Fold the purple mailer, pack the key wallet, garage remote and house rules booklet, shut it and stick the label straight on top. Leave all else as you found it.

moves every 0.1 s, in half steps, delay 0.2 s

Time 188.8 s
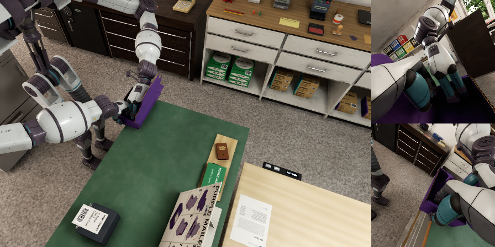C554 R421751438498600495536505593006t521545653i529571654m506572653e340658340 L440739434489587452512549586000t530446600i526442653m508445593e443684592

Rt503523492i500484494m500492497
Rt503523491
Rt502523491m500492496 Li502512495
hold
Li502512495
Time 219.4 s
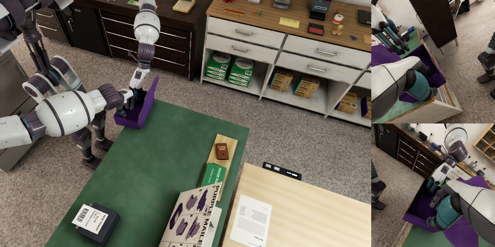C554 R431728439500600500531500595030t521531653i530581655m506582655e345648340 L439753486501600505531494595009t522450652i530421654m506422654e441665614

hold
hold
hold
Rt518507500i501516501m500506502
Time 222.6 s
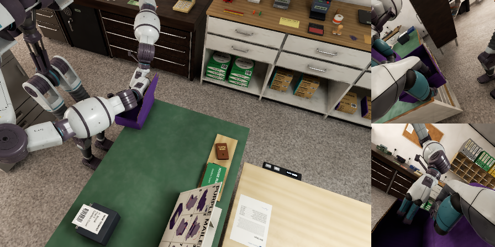C554 R452732471515590541535456583000t530555600i526560654m508554593e357673352 L439753486501600505531494595009t522451652i530422654m506422654e441665614

R502522510
R500524503i500499500
R500524500
R500526497i500499500
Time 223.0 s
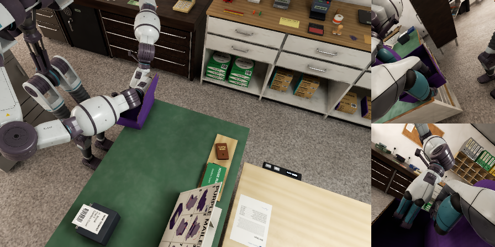C554 R454737478516590541535456583000t530555600i526560654m508554593e361676355 L439753486501600505531495595009t522451652i530422654m506422654e441665614

R498530496i500501500 Lt500498499
R500532497i500499500 Lt500497499
hold
Ri501495499
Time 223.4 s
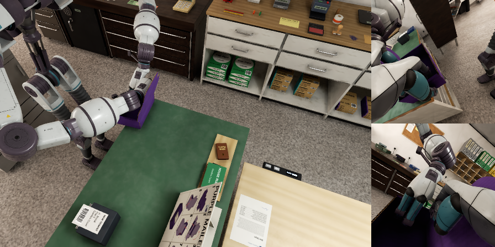C554 R454739478517589542535455582000t530555600i525564655m508554593e360678356 L439753486501600505531494595009t522451652i530422654m506422654e440665614

Ri501493498
Ri501492498
Ri501490497
Ri502489497
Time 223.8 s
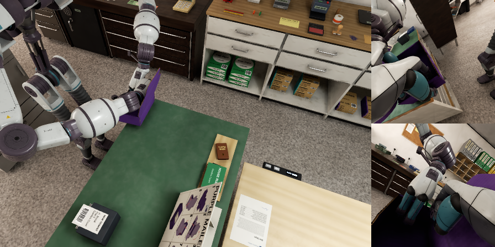C554 R454739478517589543535454582000t530555600i525568656m508554593e359680356 L439753486501600505531495595010t521452652i530422654m506422653e440665614

Ri502488496 Lt501500499i500499500m500499500
Ri502487496 Lt500508501i500497501m500497501
Ri502486496 Lt500513501i500496501m500496501
Ri502485495 Lt500513501i500495501
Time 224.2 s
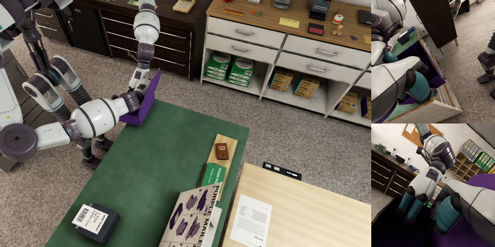C554 R454739478517589543535454582000t530555600i525568656m508554593e359680356 L439753486501600505531495595010t521452652i530422654m506422653e440665614

Ri503483495 Li500494501m499497500
Ri503484494 Li500495501
Ri503485495 Lt500501500m500499500
Ri503484494
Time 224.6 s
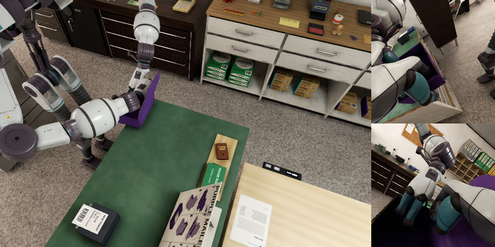C554 R454739478517589543535454582000t530555600i525562654m508554593e359680356 L439753486501600505531495595027t521465653i530419654m506418654e441665614

Ri502484494
R496528502i501484493
R496516502
R501502498
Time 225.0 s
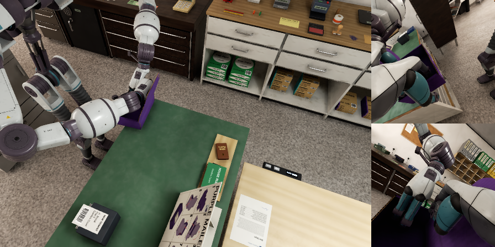C554 R455739477517589543535454581000t530555600i528560654m508554593e359680356 L439753486501600505531495595030t521466653i530417655m506417654e441665614

R500488497e511474493 L502496494500494500500i500501500
R496474492i503487494e505468488 L501494490498490499500
R493460481i500502501e491468482 L498492490
R480462465i499506503e473474477 L496496499500498500500i500501500
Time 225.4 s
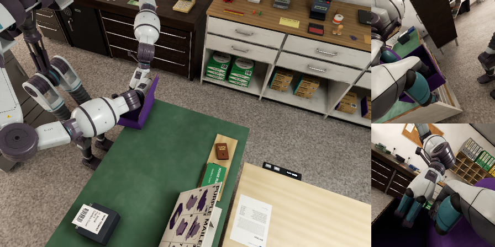C554 R454738478516590542535455582000t530554600i527551650m508554593e360677355 L439753486501600505529495595030t521467653i530416655m506417654e441665614

R470464440i499506503e448476466
R463466429e435478463
R472482450i499502501 L498504499
R487494481
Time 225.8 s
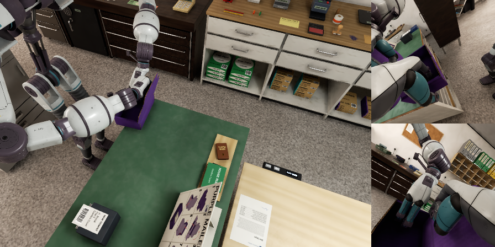C554 R451729470517590541535456583000t530554600i526557653m508554593e354671350 L439751485501600505526495596029t521466653i530417655m506417654e440665615

hold
hold
Ri500499500
hold
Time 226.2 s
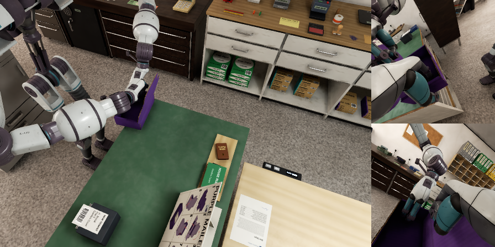C554 R447727464516590541535456583000t530555600i526560654m508554593e348669347 L439751484501600505526495596029t521466653i530418655m506417654e441665614

Ri500499500 L496502499
R498504499
hold
hold
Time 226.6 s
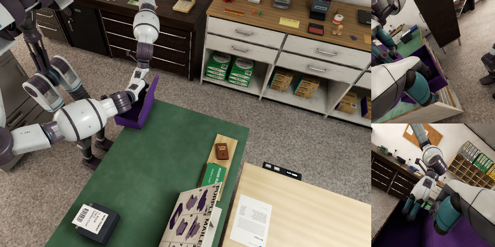C554 R447727464516590541535456583000t530554600i526560654m508554593e348669347 L439751484501600505526495596029t521466653i530418655m506417654e441665614

hold
hold
R485502469 L500474500
R472502437 L500444500
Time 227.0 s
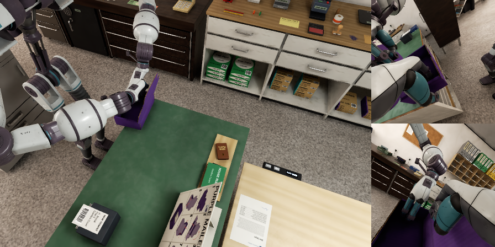C554 R447727464516590541535456583000t530555600i526559653m508554593e348669347 L439751484501600505526495596029t521466653i530418655m506417654e441665614

R464502419e430492475 L500422500e504462514
R464506422e436490480 L496418499497500500500e504460514
R468508426e440492484 L501414493493500502500
R473510435e448494487 L505422491492500504500
